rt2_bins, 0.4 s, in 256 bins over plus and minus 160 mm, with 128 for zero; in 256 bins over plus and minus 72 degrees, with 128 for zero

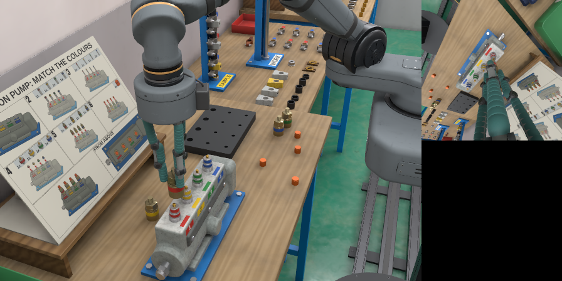R 487 346 988, -1 -1 -100, 19 98 -1, 26. Base. Camera 182 950 1512, 30 -78 -56, -94 -34 -3

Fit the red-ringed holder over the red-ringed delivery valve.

0 129 136 126 128 128 129 220 128 128 128
